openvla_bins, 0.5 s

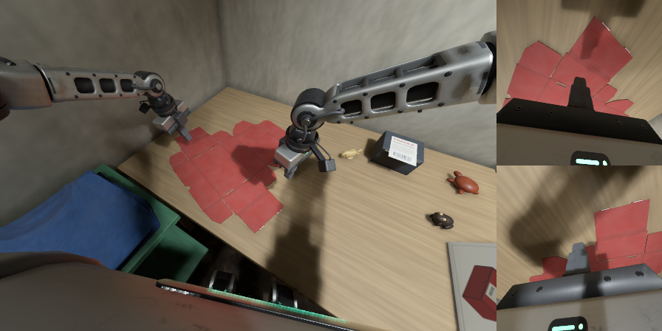R 117 24 476, 0 62 79, -76 51 -40, 0. L -227 -107 616, 19 53 82, 42 -80 42, 0. Base. Head 10 52. Camera 478, 0 -62 -79

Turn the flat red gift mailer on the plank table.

109 140 150 128 128 128 0 93 140 126 119 142 196 0 128 128 128 128 128
